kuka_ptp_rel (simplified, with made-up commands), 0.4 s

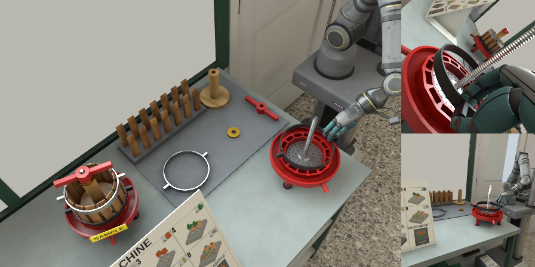R joints -90 10 -38 124 121 -55 -64, 390 207 119, 22 -14 -97, 88 -40 26, 18, tips 12 25 104, 20 56 106, 5 56 105. Torso joints 532. Base. Camera 1085 436 1024, -37 -46 -80, -73 69 -6

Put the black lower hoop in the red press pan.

PTP_REL {A1 -0.18, A2 0.58, A3 -0.25, A4 0.01, A5 0.10, A6 0.46, A7 0.30}
GRIP(3.2)
